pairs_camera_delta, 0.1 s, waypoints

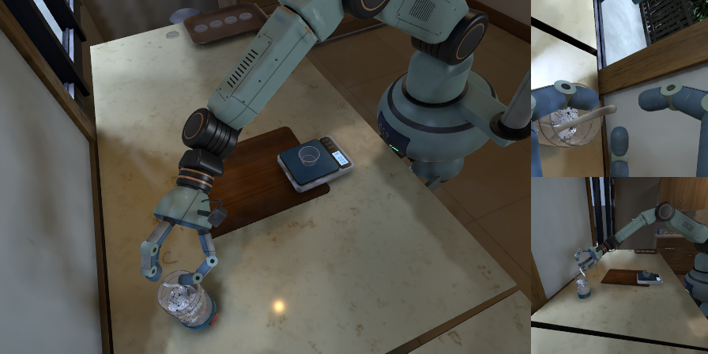R -161 163 472, -25 94 -23, -93 -31 -22, 41, tips 0 -29 132, 24 14 132, -24 14 132. Camera 659, -8 -60 -79

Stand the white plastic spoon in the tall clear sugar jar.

position x=+6 y=-34 z=-5 rotation rx=-0.8 ry=-0.1 rz=+0.1 grip=+11 thumb thumb_x=+0 thumb_y=-5 thumb_z=+4 index index_x=+7 index_y=+3 index_z=+5 middle middle_x=-7 middle_y=+3 middle_z=+5
